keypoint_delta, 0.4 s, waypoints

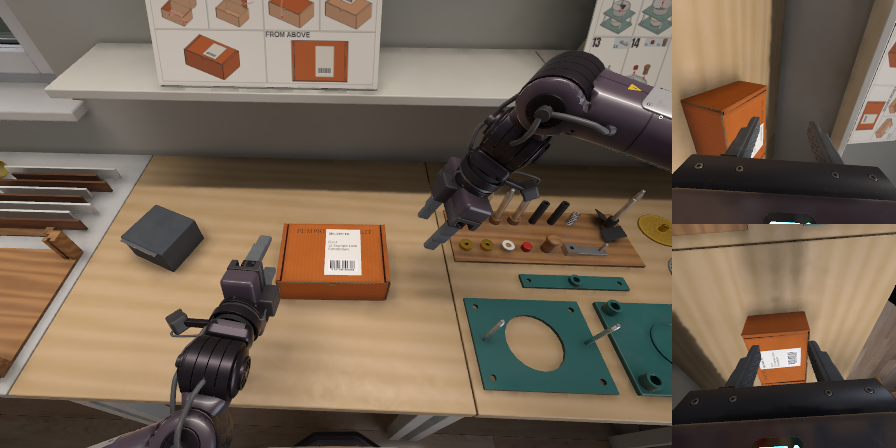R 169 457 360, -34 94 1, -1 0 -100, 60. L -121 473 304, 12 30 95, 0 -95 31, 60. Base. Head 0 51. Camera 649, 0 78 63, 100 0 0

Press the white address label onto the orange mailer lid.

done
